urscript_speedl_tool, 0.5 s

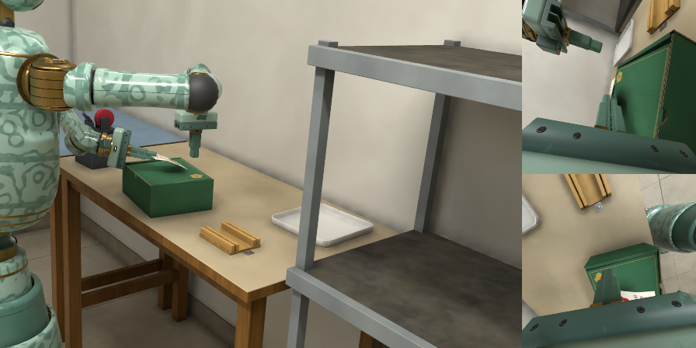R -152 487 1691, -1 100 0, -87 -1 -49, 0. L -282 523 1756, 98 18 9, -17 98 -11, 0. Base. Camera 1472, 2 30 95, 100 -8 0

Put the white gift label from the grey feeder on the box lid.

speedl(in_tool([-0.195, -0.014, 0.057, -0.01, 0.00, 0.00]), a=5) # right
rq_move(255) # right
speedl(in_tool([-0.006, 0.059, 0.004, 0.00, 0.00, 0.00]), a=5) # left
rq_move(255) # left
set_base([0.000, 0.000, 0.000])
